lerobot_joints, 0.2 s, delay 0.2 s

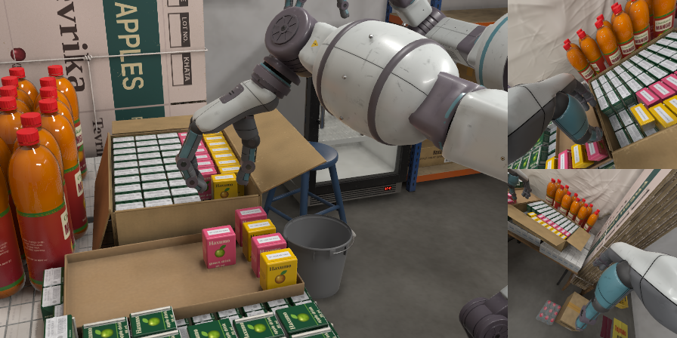R joints -25 79 107 119 96 -98 19, 451 -559 427, 0 0 -100, 100 0 0, 119, tips 21 -14 152, 30 130 154, 6 130 155. L joints 129 29 -83 98 60 -84 69, 835 -8 251, 3 -1 -100, -100 -1 -3, 52, tips 21 -22 153, 33 -94 155, 9 -94 154. Torso joints 316. Base. Camera 992 775 622, -24 -88 -41, -96 26 0
{"right_j1.pos": -25.4, "right_j2.pos": 78.8, "right_j3.pos": 106.8, "right_j4.pos": 119.4, "right_j5.pos": 96.2, "right_j6.pos": -98.1, "right_j7.pos": 18.8, "right_grip.pos": 100, "right_thumb_x.pos": 21.3, "right_thumb_y.pos": -13.6, "right_thumb_z.pos": 151.9, "right_index_x.pos": 29.9, "right_index_y.pos": 129.6, "right_index_z.pos": 153.6, "right_middle_x.pos": 5.8, "right_middle_y.pos": 130.3, "right_middle_z.pos": 154.5, "left_j1.pos": 129.4, "left_j2.pos": 28.9, "left_j3.pos": -83.4, "left_j4.pos": 97.8, "left_j5.pos": 59.5, "left_j6.pos": -83.7, "left_j7.pos": 69.4, "left_grip.pos": 43, "left_thumb_x.pos": 21.4, "left_thumb_y.pos": -21.7, "left_thumb_z.pos": 153.5, "left_index_x.pos": 33.4, "left_index_y.pos": -93.8, "left_index_z.pos": 154.6, "left_middle_x.pos": 9.3, "left_middle_y.pos": -93.6, "left_middle_z.pos": 154.5, "t1.pos": 315.6, "forward.pos": 0.0, "left.pos": 0.0, "turn_left.pos": 0.0}

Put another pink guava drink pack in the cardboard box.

{"right_j1.pos": -25.6, "right_j2.pos": 78.7, "right_j3.pos": 106.5, "right_j4.pos": 119.4, "right_j5.pos": 96.1, "right_j6.pos": -97.8, "right_j7.pos": 18.7, "right_grip.pos": 100, "right_thumb_x.pos": 21.2, "right_thumb_y.pos": -13.5, "right_thumb_z.pos": 151.9, "right_index_x.pos": 30.0, "right_index_y.pos": 129.5, "right_index_z.pos": 153.6, "right_middle_x.pos": 5.7, "right_middle_y.pos": 130.2, "right_middle_z.pos": 154.5, "left_j1.pos": 127.8, "left_j2.pos": 35.2, "left_j3.pos": -82.6, "left_j4.pos": 98.1, "left_j5.pos": 59.4, "left_j6.pos": -82.0, "left_j7.pos": 64.8, "left_grip.pos": 44, "left_thumb_x.pos": 20.8, "left_thumb_y.pos": -21.0, "left_thumb_z.pos": 153.5, "left_index_x.pos": 33.4, "left_index_y.pos": -93.9, "left_index_z.pos": 154.6, "left_middle_x.pos": 9.2, "left_middle_y.pos": -93.7, "left_middle_z.pos": 154.4, "t1.pos": 317.9, "forward.pos": 0.0, "left.pos": -0.1, "turn_left.pos": 0.0}
